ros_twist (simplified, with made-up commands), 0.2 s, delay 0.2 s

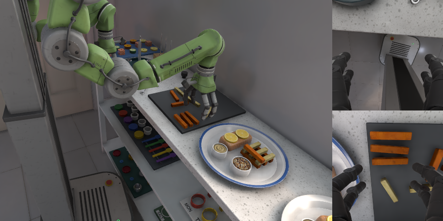R 455 -182 61, 1 -1 -100, -19 98 -1, 87, tips 18 -52 146, 18 52 147, -18 51 146, -18 -51 146. L 183 189 70, 0 0 -100, 22 -98 0, 126, tips 18 74 147, 18 -74 147, -18 -74 147, -18 74 147. Base. Camera 30 -806 565, 35 74 -58, 93 -37 9

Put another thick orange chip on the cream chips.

right_twist: {linear: {x: 0.000, y: 0.000, z: 0.000}, angular: {x: 0.00, y: 0.00, z: 0.00}}
right_gripper: {position: 0.087}
right_thumb: {thumb_x: 0.000, thumb_y: 0.000, thumb_z: 0.000}
right_index: {index_x: 0.000, index_y: 0.000, index_z: 0.000}
right_middle: {middle_x: 0.000, middle_y: 0.000, middle_z: 0.000}
right_ring: {ring_x: 0.000, ring_y: 0.000, ring_z: 0.000}
left_twist: {linear: {x: 0.000, y: 0.000, z: 0.000}, angular: {x: 0.00, y: 0.00, z: 0.00}}
left_gripper: {position: 0.126}
left_thumb: {thumb_x: 0.000, thumb_y: 0.000, thumb_z: 0.000}
left_index: {index_x: 0.000, index_y: 0.000, index_z: 0.000}
left_middle: {middle_x: 0.000, middle_y: 0.000, middle_z: 0.000}
left_ring: {ring_x: 0.000, ring_y: 0.000, ring_z: 0.000}
cmd_vel: {linear: {x: 0.000, y: 0.000}, angular: {z: 0.00}}
